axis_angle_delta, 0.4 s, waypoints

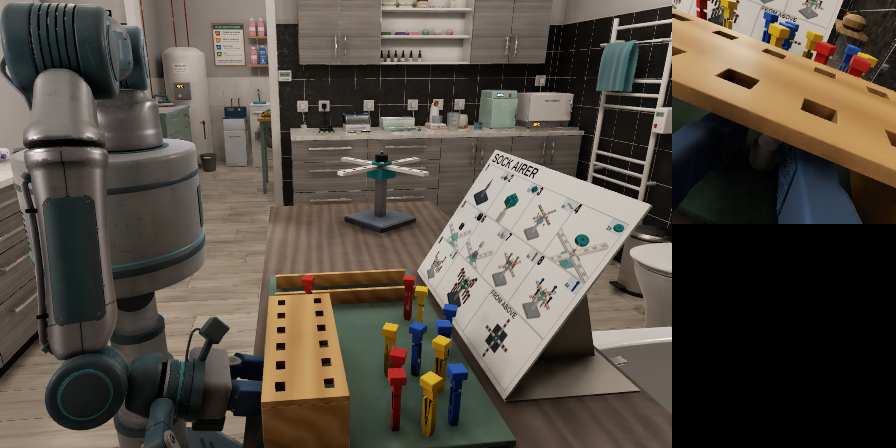R 170 -609 28, 94 -18 -28, -19 -98 0, 29. Base. Camera -20 -1060 413, 43 85 -31, 89 -46 -1

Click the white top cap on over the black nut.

position: 0.0 0.0 0.0; rotation: -0.40 -0.92 0.00 0.5; gripper: 0.0
